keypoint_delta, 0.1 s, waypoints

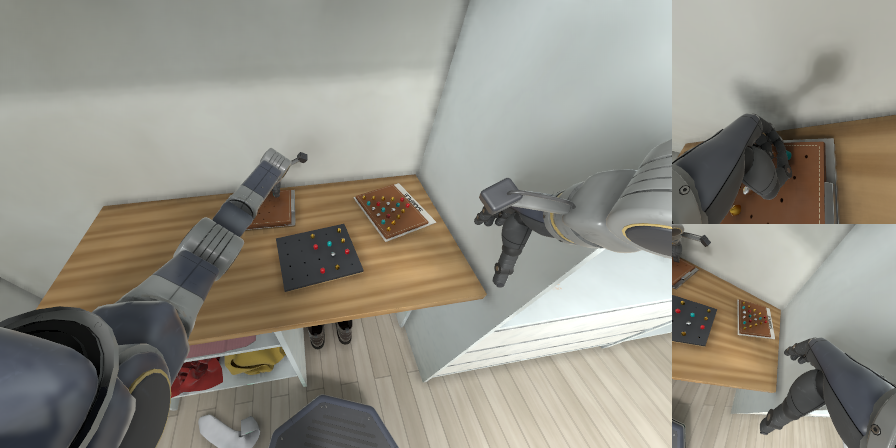R 245 323 240, 0 100 0, 18 0 98, 96, tips 15 -12 123, 21 106 124, 4 106 125, -13 107 122, -28 104 102. L -222 600 675, 0 100 4, 61 3 -79, 0, tips 17 -42 102, 20 -53 104, 7 -43 64, -10 -41 58, -22 -41 52. Base. Camera 620, 0 75 67, 100 0 0

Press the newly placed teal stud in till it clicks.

R498501507502500498502501498t500500500 L499495506504500484495501495t500514506i498489505m500501508r500501506l501502506 B500500500
